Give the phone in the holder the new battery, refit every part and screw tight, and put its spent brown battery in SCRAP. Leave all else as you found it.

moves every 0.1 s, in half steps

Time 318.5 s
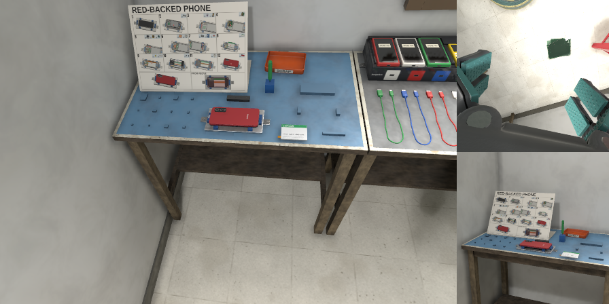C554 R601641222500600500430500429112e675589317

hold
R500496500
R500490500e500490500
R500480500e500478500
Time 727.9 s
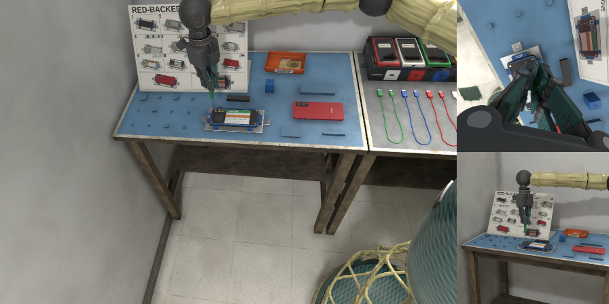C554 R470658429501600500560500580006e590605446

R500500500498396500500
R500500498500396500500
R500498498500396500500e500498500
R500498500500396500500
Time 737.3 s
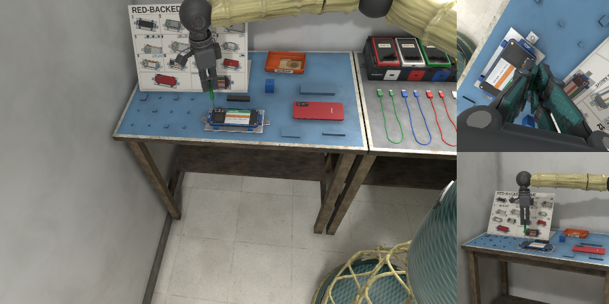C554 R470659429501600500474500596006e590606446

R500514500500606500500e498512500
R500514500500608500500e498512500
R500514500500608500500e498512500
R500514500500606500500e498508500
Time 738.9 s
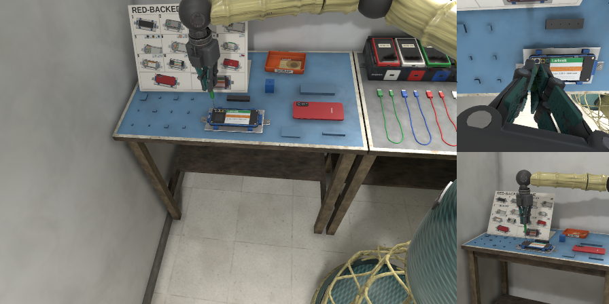C554 R471658429501600500594499466006e589607446

R498494500498396500500
R500492500498396500500
R500490498500398500500
R500492498500430500500
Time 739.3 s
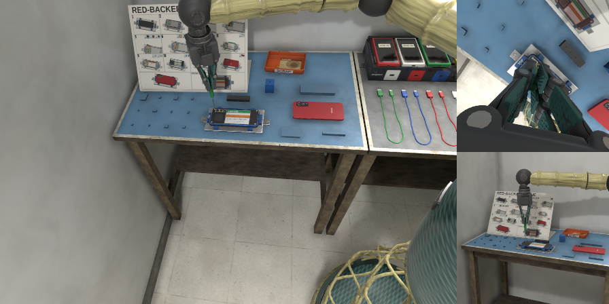C554 R471657429501600499595499532006e589605446

R500496500500472500500
hold
R500500500500500500500
Re502490500
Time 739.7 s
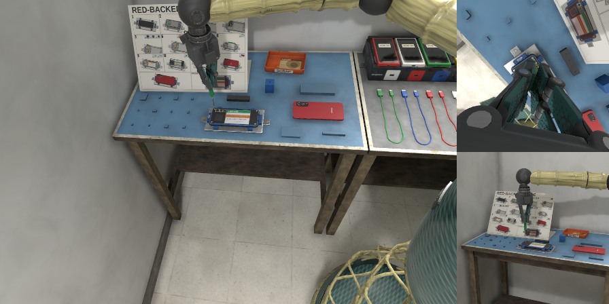C554 R471656429501600500585499552006e589604446

R500508498
R500520500
R500530500
R500524500500502500500
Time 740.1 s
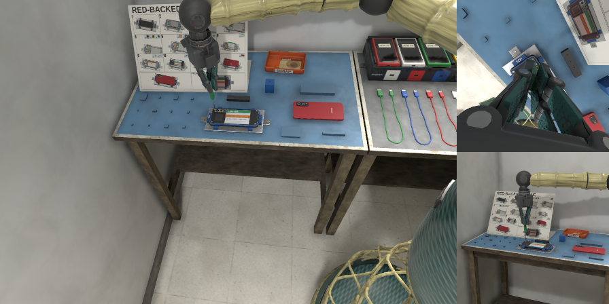C554 R470659429501600500585499552006e590605446

R500516498500534500500
R500516498500574500500e500516500
R498516500500596500500
R498516500500602500500
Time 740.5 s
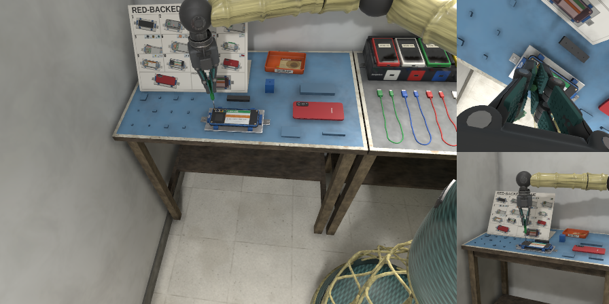C554 R471659429501600500599499510006e589605446

R500516500500604500500
R500516500500604500500e502516500
R500510500500592500500
R500492500500554500500
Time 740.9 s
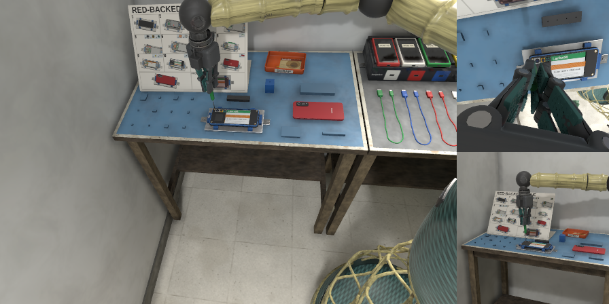C554 R471659429501600500581499442006e589606446

R500476500
R500474500
hold
hold
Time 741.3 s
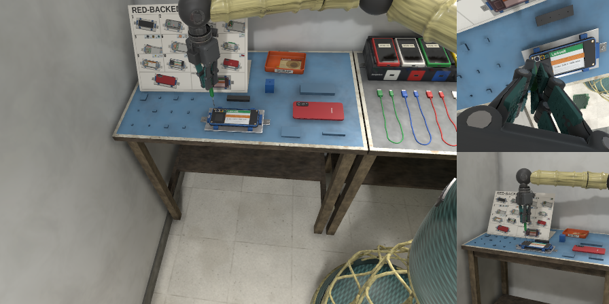C554 R471656429501600500576499435006e590604446

hold
hold
R500498498500460500500
R500498500500418500500
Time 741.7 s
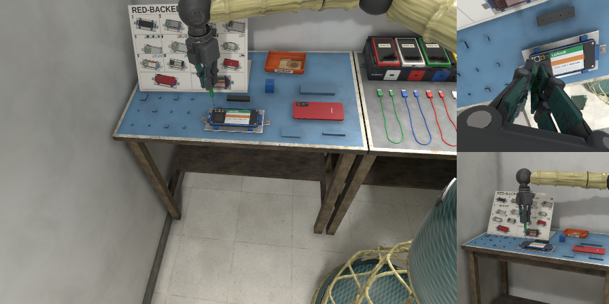C554 R471656429501600499578499438006e590604446

R498500500500400500500e502498500
R500500500500398500500
R500500498500398500500
R500498500498400500500e502502500
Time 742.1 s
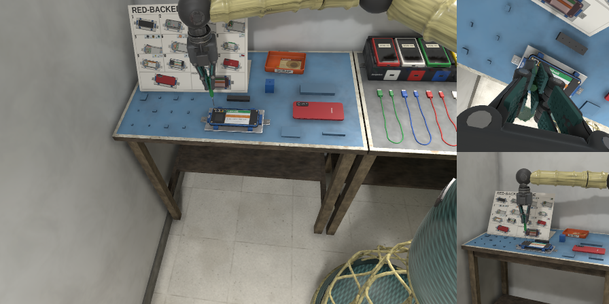C554 R470656429501600500600499506006e590603446

R500500500498418500500
R500500500500456500500
hold
R500498498500498500500
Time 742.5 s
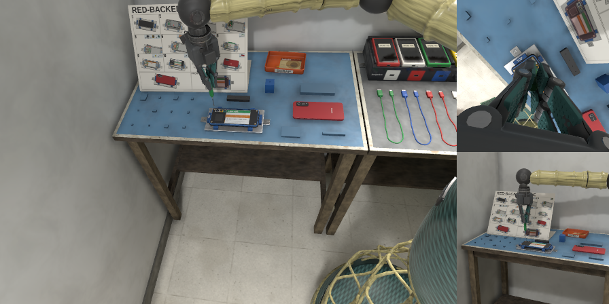C554 R470656429501600500586499551006e590603446

hold
hold
R500510500
R498518500
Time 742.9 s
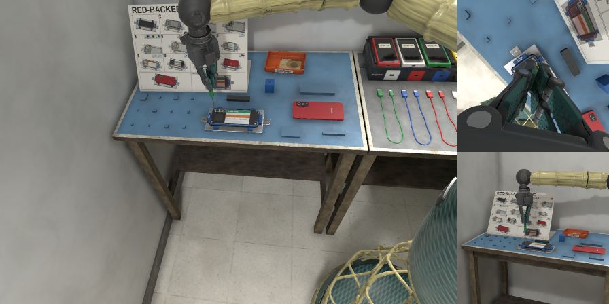C554 R470657429501600500586499551006e590603446

R498516500
hold
hold
hold
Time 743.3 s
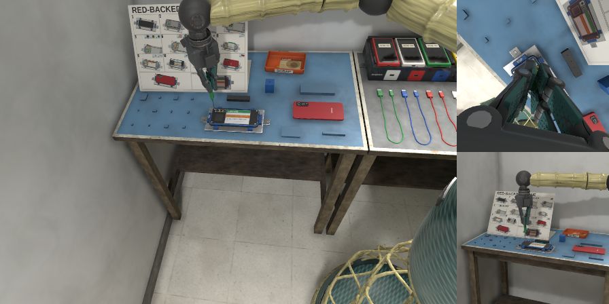C554 R470659429501600500586499551006e589604446

hold
R502502500
R502508498
R500514498
hold
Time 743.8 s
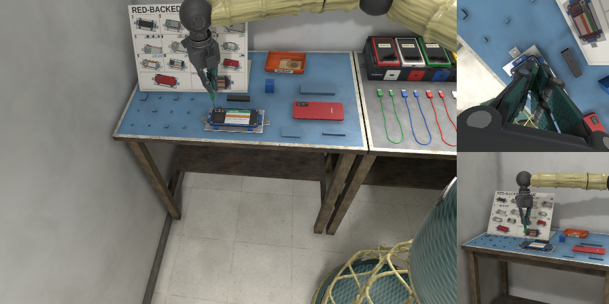C554 R471659429501600500586499551006e590605446

hold
R500514500
R500516500500506500500
R500518500500542500500
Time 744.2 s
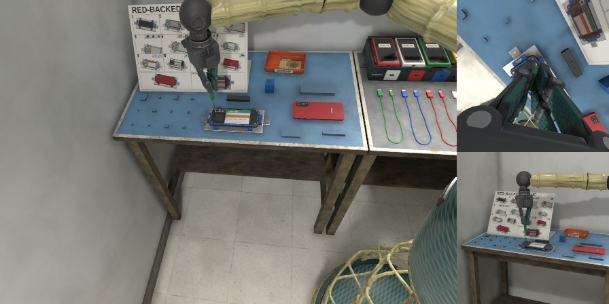C554 R471659429501600500587499550006e590605446

R498518500500580500500e502512500
R498518500500598500500e504518500
R500518500500602500500e500516500
R500518502500604500500e500514500
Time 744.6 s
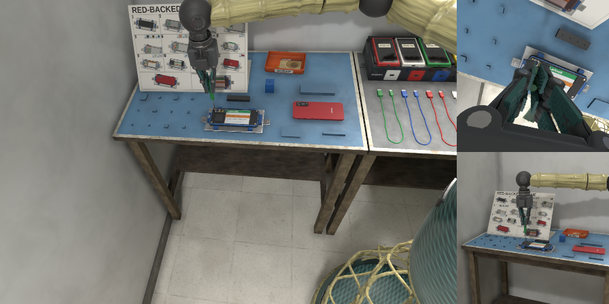C554 R471659429501600500599499487006e589606446

R500518502500604500500
R500508500500584500500
R500488500502544500500
R500476500
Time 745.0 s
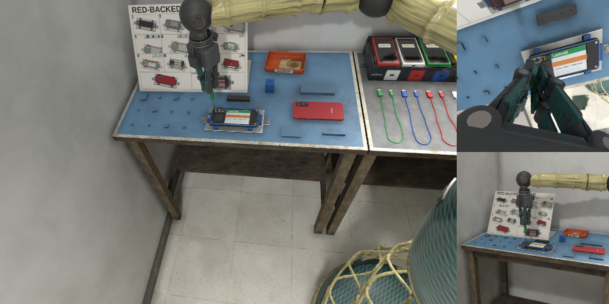C554 R471659429501600499577499437006e590606446

R500476500500502500500
R500490498
hold
hold
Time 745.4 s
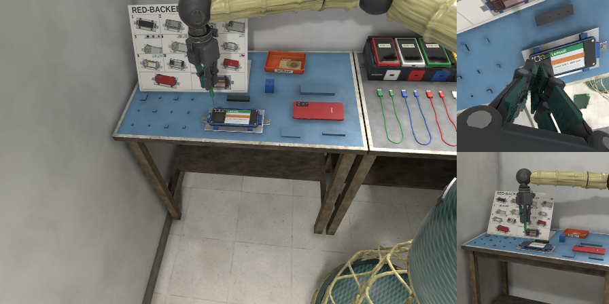C554 R471656429501600500576499435006e590604446

hold
R515496507500478500500
R531496517500452500500
R548492526500428498500e546498522
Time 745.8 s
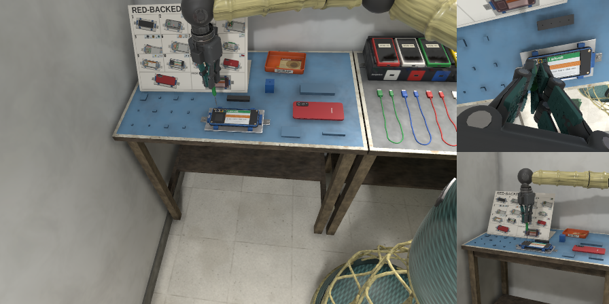C554 R474656431501600500586499449006e593603447

R559492532500412496500e556498525
R563490534500404496500e558496525
R565488534498402496500e560492526
R565490534498400496500e562492524
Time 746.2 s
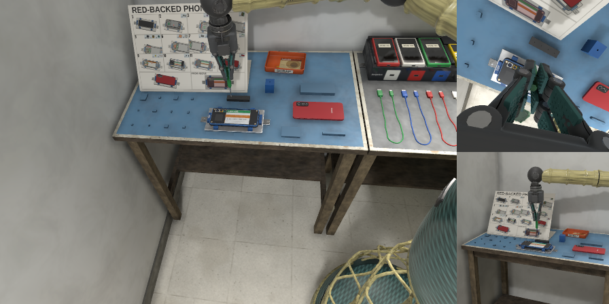C554 R487654438502600501599498515006e605603453

R565490534498400496500e562492522
R565490536498400496500e560492520
R565492534499402494500e561496518
R563492534499402494500e561498516
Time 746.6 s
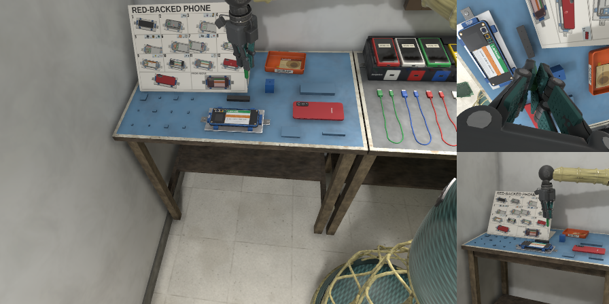C554 R499652444503600502570496571006e619601457

R563494534497400494500
R563496532497404494500
R560500530496408496500
R548506524496426496500e545506508
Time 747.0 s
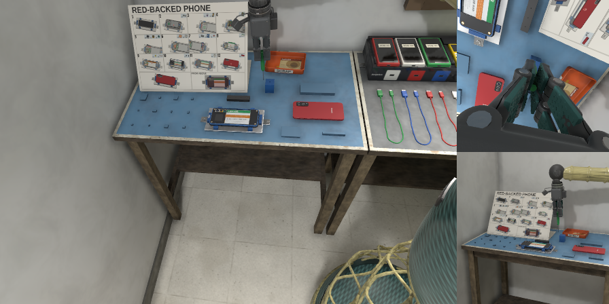C554 R513651451505600503505496600006e632600459

R531512517498452496500
R513512507500476498500
R504504500500492498500
hold
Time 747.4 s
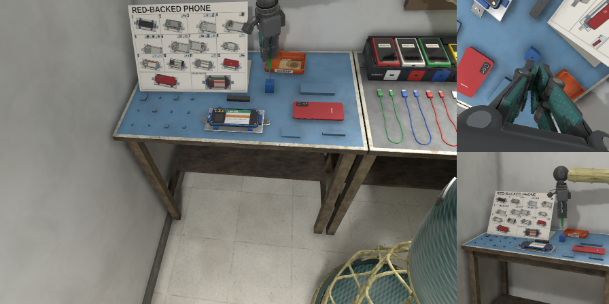C554 R519653455505600504474498597006e636601460

R498498498500500500500
hold
R500504498
R498512498
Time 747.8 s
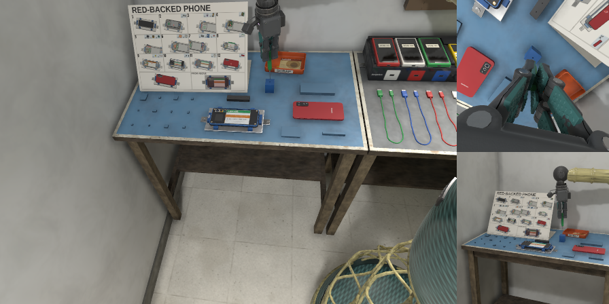C554 R519654454506600503474498597006e636601460

R496514498
R496510498
R500506500
R500504500
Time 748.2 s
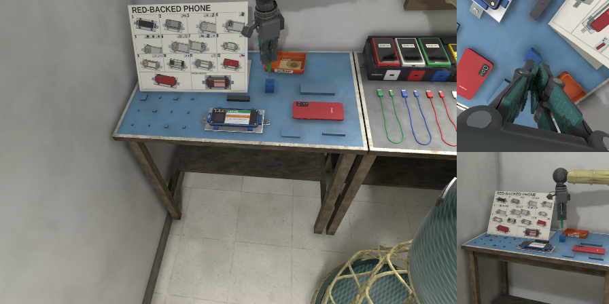C554 R519656454505600503474498597006e636602460

R500506500
R500510500
hold
R500512500
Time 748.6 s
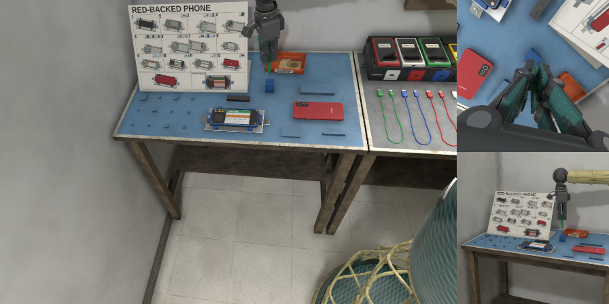C554 R519656454505600504474498597006e636602460

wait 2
R502504500
R502496500
hold
R500500500
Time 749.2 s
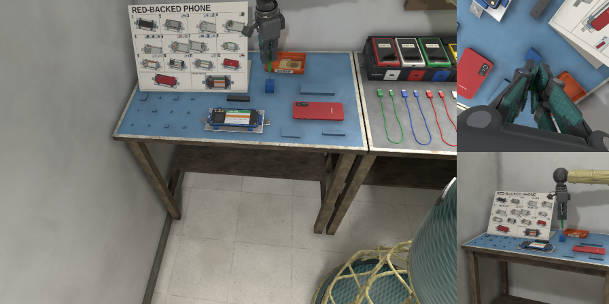C554 R519656454506600503474498597006e636602460

R498504498
R500504498
R500508500
R500510500
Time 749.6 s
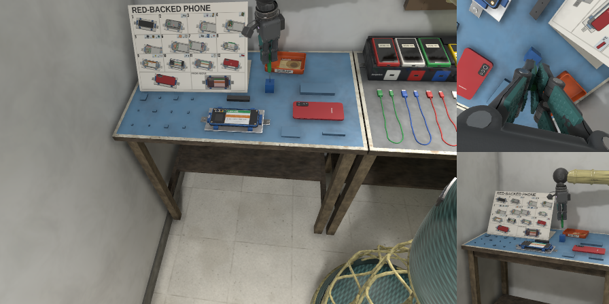C554 R519656454506600504474498597006e636602460

hold
hold
R500502500
R500494502
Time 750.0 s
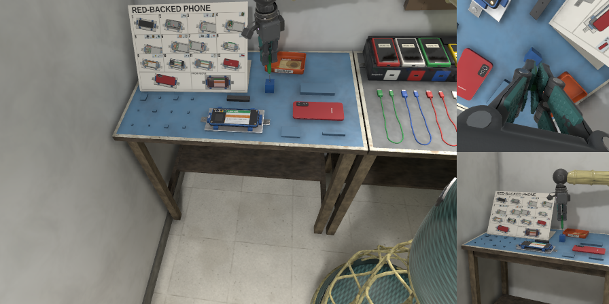C554 R519657454506600503474498597006e636602460

hold
R500496498
R498502498
R498506500
